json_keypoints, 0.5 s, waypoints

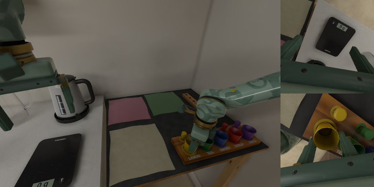R 339 -381 945, 8 -1 -100, 50 -86 5, 51. L 453 58 1183, 0 0 -100, 0 100 0, 110. Base. Head -28 30. Camera 161 -43 1362, 76 -41 -50, -47 -88 0
{"right": {"points": [329.4, -379.2, 1065.0, 320.9, -350.4, 943.5, 356.6, -411.6, 947.2]}, "left": {"points": [452.8, 57.6, 1303.0, 452.8, 122.5, 1183.0, 453.0, -7.5, 1183.1]}, "base": [0.0, 0.0, 0.000], "head": [-0.488, 0.523]}

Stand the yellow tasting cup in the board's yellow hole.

{"right": {"points": [329.9, -379.3, 1064.6, 318.0, -344.8, 942.8, 360.2, -417.2, 947.1]}, "left": {"points": [453.0, 57.6, 1303.0, 452.9, 122.5, 1183.0, 453.2, -7.5, 1183.0]}, "base": [-0.1, 0.0, 0.000]}
